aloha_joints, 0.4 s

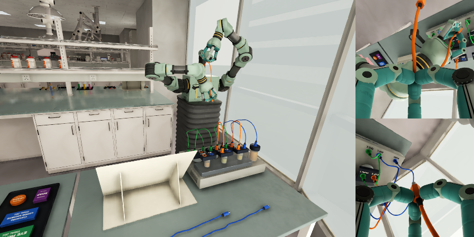R joints 122 49 -101 118 -67 72 129, 384 -95 401, -7 57 -82, -6 82 58, 9, tips 0 -10 131, 15 7 133, -9 6 132. L joints 133 1 -66 70 -93 119 143, 338 -136 643, 3 -41 -91, -7 91 -42, 0, tips 0 8 133, 7 -4 133, -7 -4 133. Torso joints 417. Base. Camera 1385 -714 658, -88 33 -33, 34 94 4
[2.320, 0.016, -1.159, 1.223, -1.630, 2.076, 2.504, 0.00, 0.000, 0.008, 0.133, 0.007, -0.004, 0.133, -0.007, -0.004, 0.133, 2.127, 0.851, -1.768, 2.067, -1.176, 1.265, 2.246, 0.06, 0.000, -0.010, 0.131, 0.015, 0.007, 0.133, -0.009, 0.006, 0.132, 0.417, 0.000, 0.000, 0.000]

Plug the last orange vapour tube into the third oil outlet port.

[2.320, 0.014, -1.159, 1.221, -1.630, 2.076, 2.503, 0.09, 0.000, -0.009, 0.118, -0.015, 0.008, 0.110, 0.014, 0.008, 0.111, 2.127, 0.853, -1.768, 2.067, -1.177, 1.266, 2.244, 0.00, 0.001, -0.002, 0.127, -0.010, -0.006, 0.106, 0.013, 0.002, 0.115, 0.417, 0.000, 0.000, 0.000]
